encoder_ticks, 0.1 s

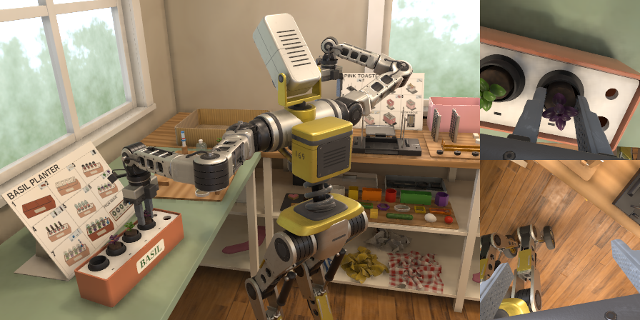R joints 3 105 31 120 -58 110 -141, 281 -350 1117, 0 0 -100, 0 -100 0, 110. L joints 84 137 -86 120 94 -88 16, 116 542 932, 0 0 -100, 55 -84 0, 32. Torso joints 374. Base. Camera -1014 868 1583, 79 -47 -39, -53 -85 -6
2077,3248,2405,3408,1388,3296,448,110,3003,3607,1070,3415,3113,1047,2234,32,374,0,0,2048

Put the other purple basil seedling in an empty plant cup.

2077,3247,2405,3408,1387,3296,448,110,3003,3607,1070,3415,3113,1048,2234,44,374,0,0,2048
